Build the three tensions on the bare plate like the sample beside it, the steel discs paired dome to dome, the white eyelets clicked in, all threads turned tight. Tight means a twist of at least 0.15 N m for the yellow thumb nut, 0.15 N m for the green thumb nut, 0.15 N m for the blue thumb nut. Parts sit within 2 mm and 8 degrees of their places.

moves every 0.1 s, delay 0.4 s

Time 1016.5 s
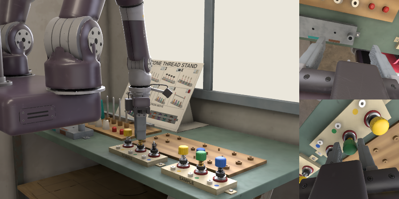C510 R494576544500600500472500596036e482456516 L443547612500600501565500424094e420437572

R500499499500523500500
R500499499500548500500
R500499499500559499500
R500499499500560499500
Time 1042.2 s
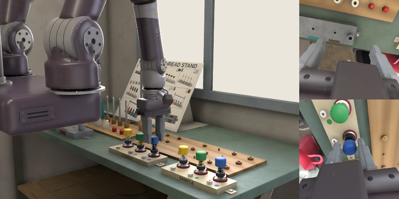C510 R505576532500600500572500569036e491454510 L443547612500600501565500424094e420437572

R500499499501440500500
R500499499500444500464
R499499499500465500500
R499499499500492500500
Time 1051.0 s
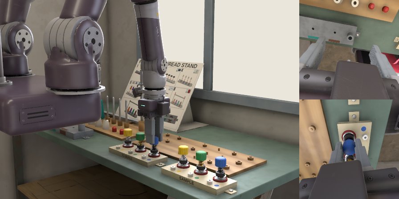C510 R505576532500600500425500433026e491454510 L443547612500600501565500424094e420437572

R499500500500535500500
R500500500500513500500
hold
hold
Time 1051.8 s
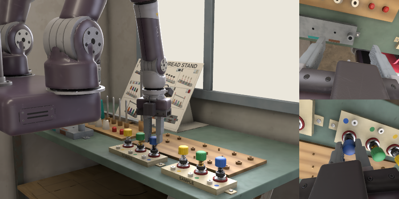C510 R505576532500600500407500537026e491454511 L443547612500600501565500424094e420437572

R500499499500441500500
R500499499500441500500
R500499499500440501500
R500499499500440501500
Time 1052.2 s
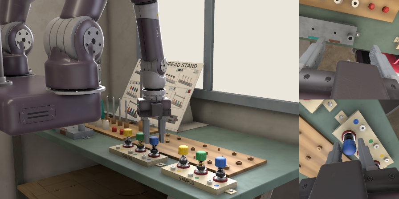C510 R505577532500600500405500470036e491454511 L443547612500600501565500424094e420437572

R500499500501440500500
R499499500501442500500
R499499499500441500500
R500500499500441500500
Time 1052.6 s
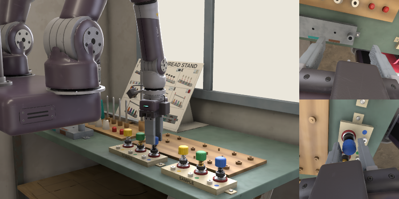C510 R505577532500600500463500407036e491454511 L443547612500600501565500424094e420437572

R500500499500441500500
R499499499500441500500
R499499499500441500500
R499499499500441501500
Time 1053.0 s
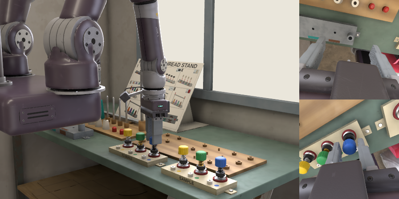C510 R505577532500600500539500408036e491454511 L443547612500600501565500424094e420437572

R500499499500441501500
R500499499501440500500
R500500499501440500500
R499500499500441500500
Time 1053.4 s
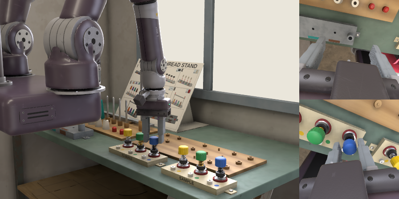C510 R505577532500600500598500481036e491454511 L443547612500600501565500424094e420437572

R499499499500441500500
R500499498501441500500
R500499498501441500500
R500500499500441500500
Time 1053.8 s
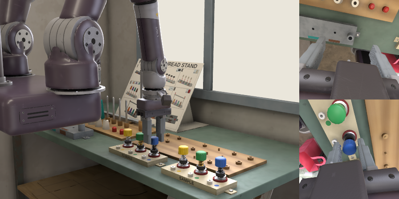C510 R505577532500600500576500564036e491454511 L443547612500600501565500424094e420437572

R500500499500440500500
R499499499501445500464
R499499498501466500500
R500499498500493500500
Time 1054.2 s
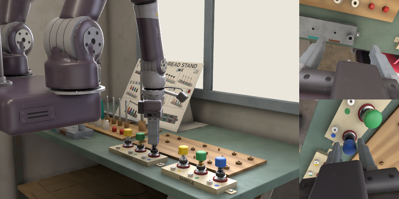C510 R505577532500600500510500599036e491454510 L443547612500600501565500424094e420437572

R500499499500524500500
R500500499500547500500
R500500499500557500500
R500500499500560500500
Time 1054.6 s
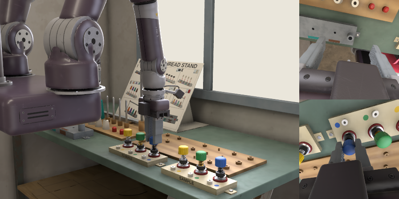C510 R505577532500600500441500580026e491454510 L443547612500600501565500424094e420437572

R500500499499560500500
R500500499499559500500
R500500499499560500500
R500500499499559500500
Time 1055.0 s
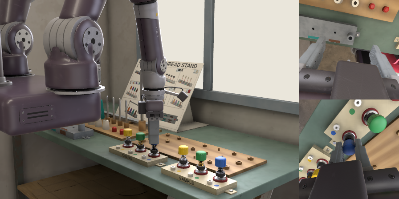C510 R505577532500600501504499600026e491454510 L443547612500600501565500424094e420437572

R500500499499559500500
R500500499500560500500
R500500498500560500500
R500500498500559500500
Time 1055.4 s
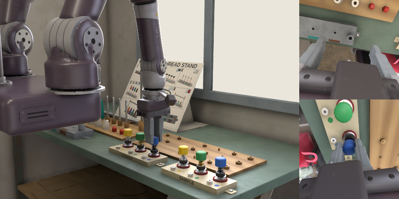C510 R505577532500600501580499560026e491454510 L443547612500600501565500424094e420437572

R499500498500560500500
R499500498500560500500
R499500498499559500500
R499500498499559500500
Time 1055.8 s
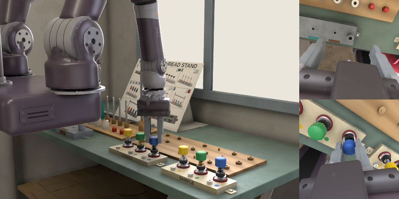C510 R505577532500600500597500476026e491454511 L443547612500600501565500424094e420437572

R499500498499560500500
R499500499500560500500
R499500499499559500500
R499500499499559500500
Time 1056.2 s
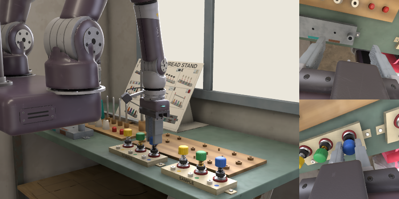C510 R505577532500600500543500410026e491454511 L443547612500600501565500424094e420437572

R499500499500560500500
R499500499500559500500
R499500499500551500500
R499500499500541500500
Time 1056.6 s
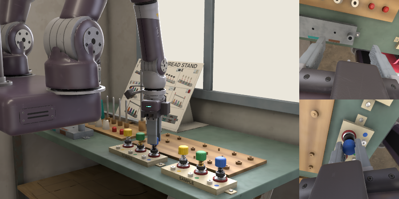C510 R505577532500600500457500410026e491454511 L443547612500600501565500424094e420437572

R499500499500531500500
R499500499500523500500
R499500499500513500500
R499500499500505500500
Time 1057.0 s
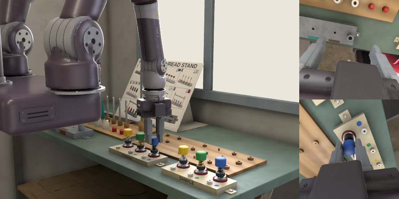C510 R505577532500600501405500468026e491454511 L443547612500600501565500424094e420437572

hold
hold
R499500499500523500500
R499500499500542500500
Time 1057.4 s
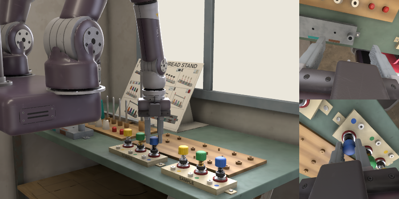C510 R505577532500600501400500495026e491454511 L443547612500600501565500424094e420437572

R499500499499532500500
hold
R500500499500503500500
hold
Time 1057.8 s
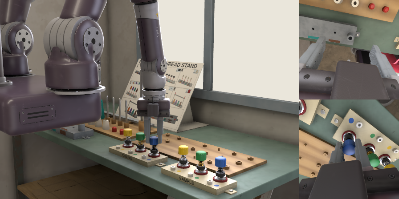C510 R505577532500600501402500517026e491454511 L443547612500600501565500424094e420437572

R500500499501497500510
R500500499500476500500
R500499500500455500500
R500498500501445500500
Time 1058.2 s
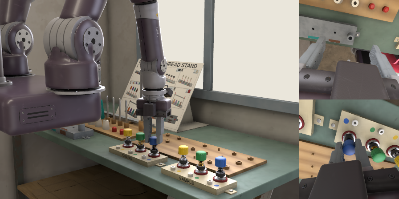C510 R505577532500600500407500536026e491454511 L443547612500600501565500424094e420437572

R500499499501443501500
R500499499500442501500
R500499499500442500500
R500499499501443500500
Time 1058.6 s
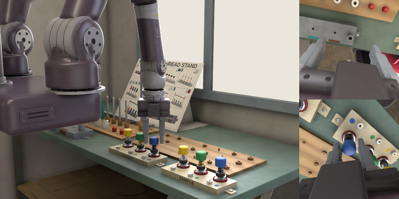C510 R505577532500600500400500502036e491454511 L443547612500600501565500424094e420437572

R499499499501447500464
R500499500500467500500
R499500499500492500500
R499500499500522500500
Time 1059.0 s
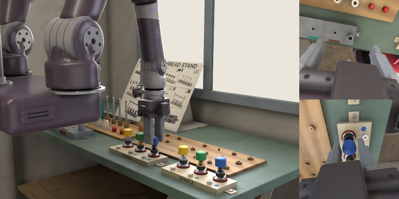C510 R505577532500600500441500419036e491454511 L443547612500600501565500424094e420437572

R499500499500545500500
R500500499499556500500
R500500499499557500500
R500500499500551500500
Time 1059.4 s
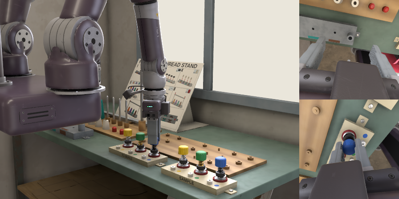C510 R505577532500600501472501404026e491454511 L443547612500600501565500424094e420437572

R500500499500543499500
R500500499500533500500
R499499499500524500500
R499499499500514500500
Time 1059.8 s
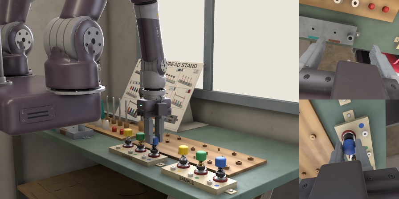C510 R505577532500600500412500452026e491454511 L443547612500600501565500424094e420437572

hold
hold
R500499499500477500510
R500499499500453500500
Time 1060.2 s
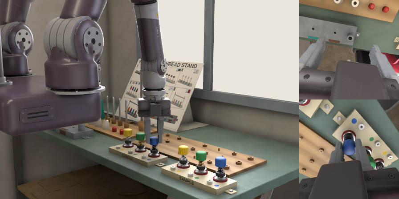C510 R505577532500600500400500493026e491454511 L443547612500600501565500424094e420437572

R500499499501444500500
R500499499501444501500
R500500499500444501500
R500500499500444500500
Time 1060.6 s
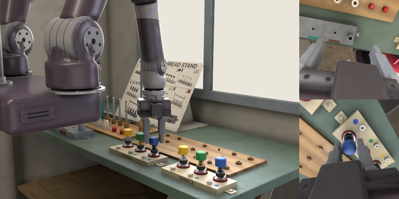C510 R505577532500600500404500472036e491454511 L443547612500600501565500424094e420437572

R499499499501444500500
R499499500501443500500
R500499499500443500500
R500499499500444500500
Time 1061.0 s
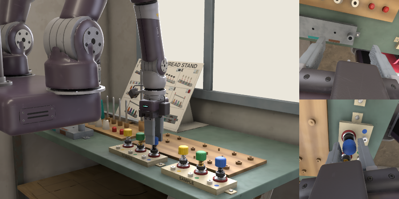C510 R505577532500600500456500410036e491454511 L443547612500600501565500424094e420437572

R500499499500444500500
R499499499500444500500
R499499499500444500500
R499500499500444501500
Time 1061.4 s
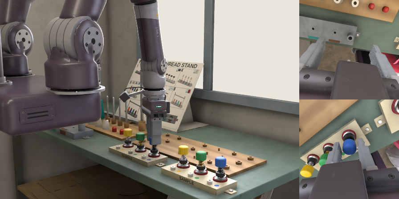C510 R505577532500600500538500408036e491454511 L443547612500600501565500424094e420437572

R500500499500444501500
R500499499501444500500
R500499499501443500500
R499499499500443500500
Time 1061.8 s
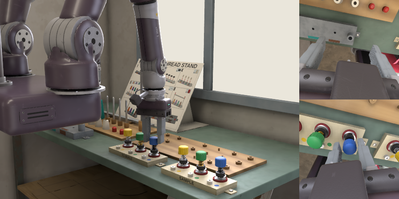C510 R505577532500600500590500457036e491454511 L443547612500600501565500424094e420437572

R499499498500444500500
R499499498501444500500
R500499499501444500500
R500499499500444500500
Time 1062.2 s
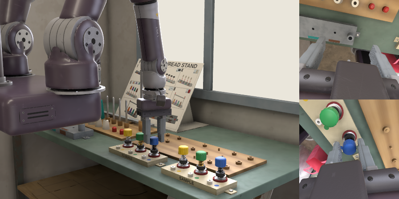C510 R505577532500600500588500548036e491454510 L443547612500600501565500424094e420437572

R500499499500444500500
R500500499501443500500
R500500499501444500500
R500499498500448500464
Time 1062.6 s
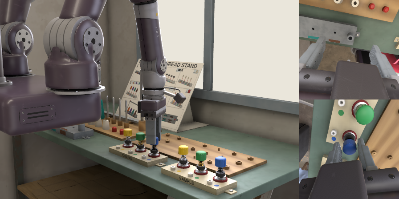C510 R505576532500600500523500597036e491454510 L443547612500600501565500424094e420437572

R500499499500467500500
R499499499500493500500
R500499499500522500500
R500499499500544500500
